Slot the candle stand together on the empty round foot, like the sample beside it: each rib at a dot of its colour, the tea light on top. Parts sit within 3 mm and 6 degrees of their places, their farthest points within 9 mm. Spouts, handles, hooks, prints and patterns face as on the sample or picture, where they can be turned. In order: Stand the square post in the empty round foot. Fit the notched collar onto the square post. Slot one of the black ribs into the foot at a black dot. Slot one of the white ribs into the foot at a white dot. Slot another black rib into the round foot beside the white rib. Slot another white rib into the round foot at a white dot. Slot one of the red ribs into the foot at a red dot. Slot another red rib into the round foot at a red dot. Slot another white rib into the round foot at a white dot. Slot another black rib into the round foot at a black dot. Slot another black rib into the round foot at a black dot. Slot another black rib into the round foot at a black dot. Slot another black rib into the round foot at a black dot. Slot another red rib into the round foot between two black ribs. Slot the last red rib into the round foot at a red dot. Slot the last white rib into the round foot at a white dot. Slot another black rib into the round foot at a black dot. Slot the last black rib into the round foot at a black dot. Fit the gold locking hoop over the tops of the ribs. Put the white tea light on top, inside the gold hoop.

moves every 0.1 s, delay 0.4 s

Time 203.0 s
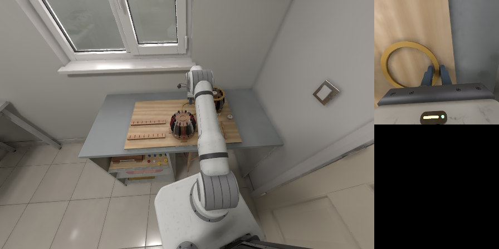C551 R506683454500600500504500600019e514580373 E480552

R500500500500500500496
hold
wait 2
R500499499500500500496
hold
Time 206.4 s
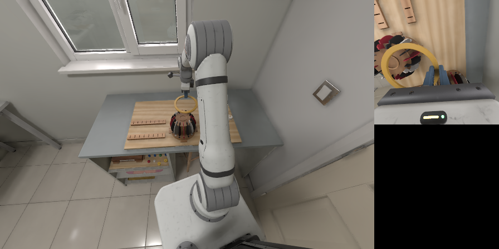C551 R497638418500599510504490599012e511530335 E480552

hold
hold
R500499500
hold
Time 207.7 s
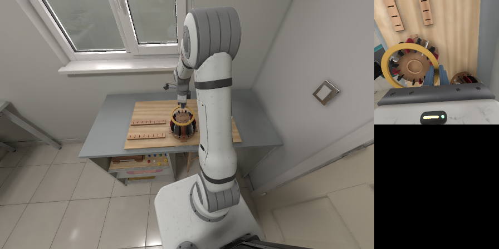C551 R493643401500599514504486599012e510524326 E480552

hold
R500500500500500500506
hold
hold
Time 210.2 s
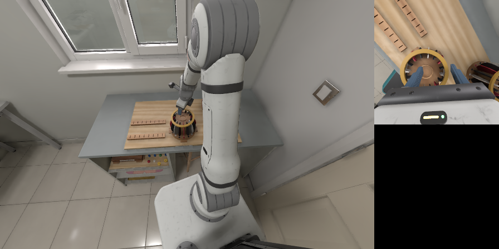C551 R492642394486596524546485587074e514519317 E480552

R500500492500512508500
R501500492500511508500
R501502493500510507500
R501505494500509506500
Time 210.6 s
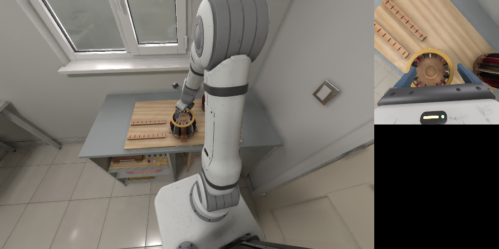C551 R492642391480594528561489578110e516518314 E480552

R500508496500506504500
R500511498
R500511499
R500511500
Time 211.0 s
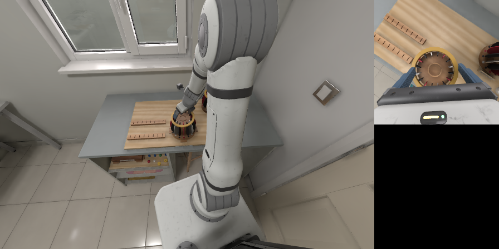C551 R492642387475591533574497567110e517517311 E480552

R500511500
R500510499
R500509499499500500500
hold
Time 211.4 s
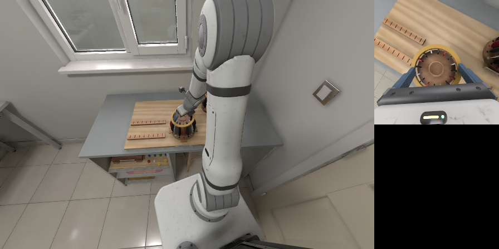C551 R492646386473590534578500563110e517518314 E480552

hold
hold
hold
R499493500
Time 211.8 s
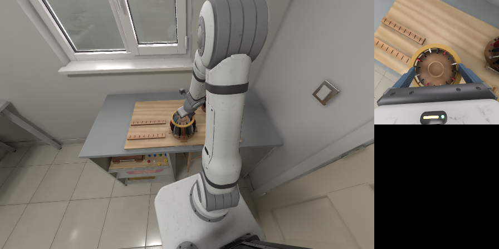C551 R492648387472590534578501563110e516519317 E480552

R501480501500497497500
R514476506503484492500
R531483510505471487460
R542493514506461483460
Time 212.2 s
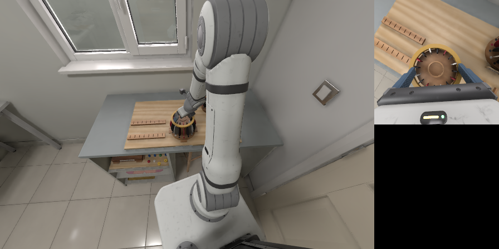C551 R492648387471590534578501563110e517519317 E480552

R545498515506456481460
R546500514506454481460
R546501515505454482460
R546501515504454484465
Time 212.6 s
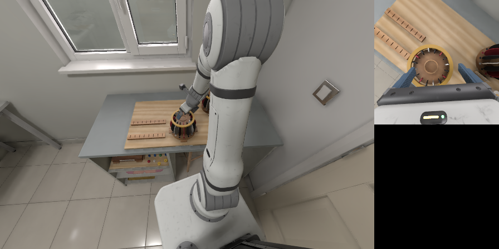C551 R498641389474591531563491578110e519517312 E480552

R546501515503453484500
R547501514503453485500
R546501514502452486500
R546501515501452487500
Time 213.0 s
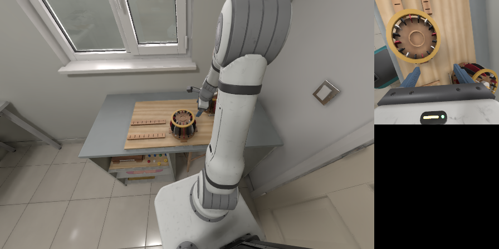C551 R517641395480595524499475597081e525518316 E480552

R546500515500452488500
R546501515500452489500
R546501514499451490500
R546501514498451490500
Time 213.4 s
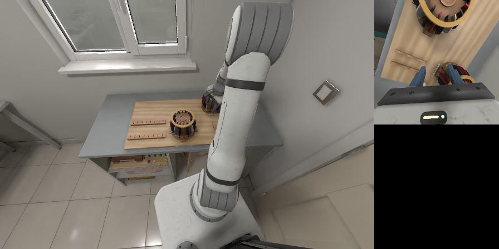C551 R537641401486598517434478572055e532522323 E480552

R546502515498451491500
R544511514497453493500
R540522512497457494500
R527539508498471496500
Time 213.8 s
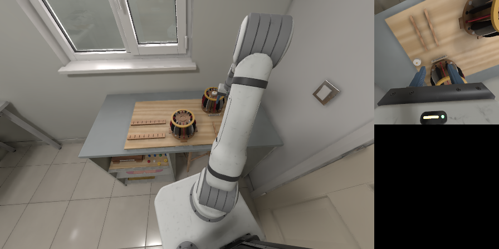C551 R556641407492599508401491511055e539528331 E480552

R512551504499486498500
R503557501
R500556500
R500548499
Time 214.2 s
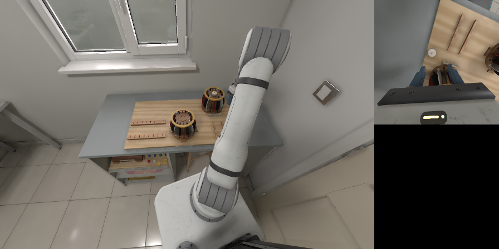C551 R574646413499600501415499447055e547536340 E480552

R500537499
R500520500
R499506500500500500500
R499499500
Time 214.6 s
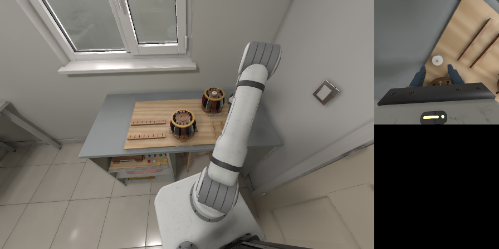C551 R578668414500600500422500437055e552548350 E480552

hold
hold
hold
hold
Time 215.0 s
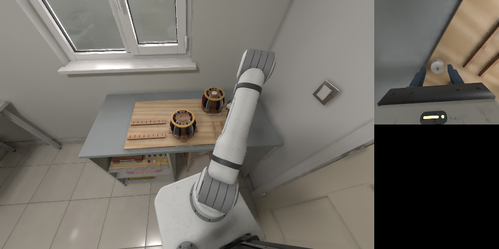C551 R577678414500600500422500437055e553553354 E480552

R500504500500500500488
R499508500
R499510500
R499509500
R499505500
R499502500
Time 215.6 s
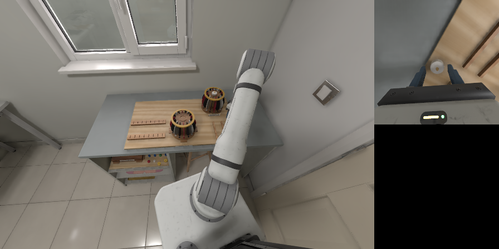C551 R577679414500600500422500437055e553553354 E480552

hold
hold
R500500500500500500497
hold
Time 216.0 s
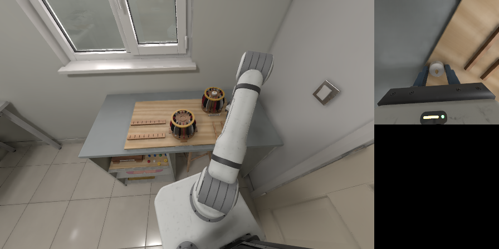C551 R577682414500600500422500437043e553555355 E480552

hold
R500499500500500500497
hold
R500500500500500500497
hold
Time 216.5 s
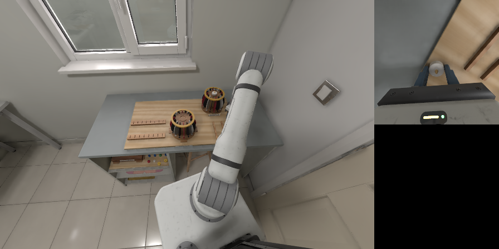C551 R577682414500600500422500437040e553555356 E480552

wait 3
R500488500
R500475500
R501459500
R500452499
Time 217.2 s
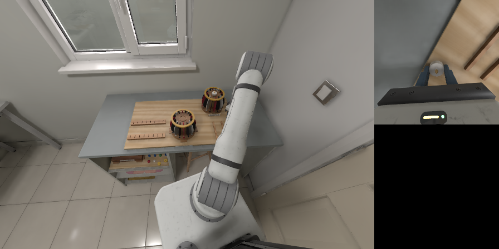C551 R577682414500600500422500437036e553555356 E480552

R500446500
R498446500
R493448498
R483454495
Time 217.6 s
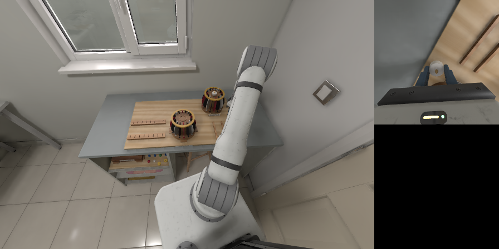C551 R577670414500600500422500437036e552550352 E480552

R468468489
R456483486
R450494483
R449498483
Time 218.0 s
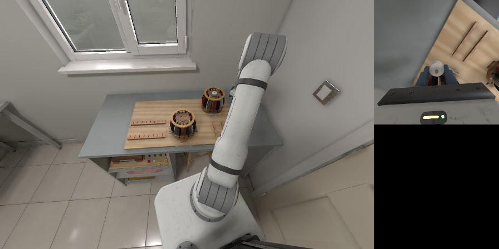C551 R575648413500600500422500437036e548539343 E480552

R448500483
R448500483
R448500483
R448500483
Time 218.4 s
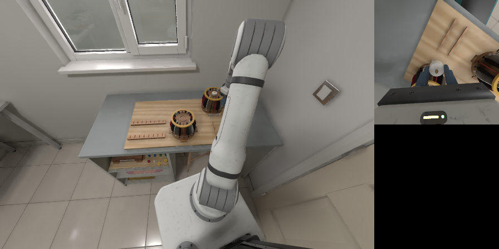C551 R557642407501600500422500437036e539530335 E480552

R448500483
R448499483
R449499482
R449500482
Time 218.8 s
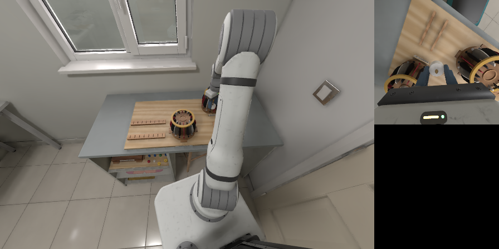C551 R535642400501600500422501437036e529525329 E480552

R449500483
R451501484500500501500
R459504487
R470509490
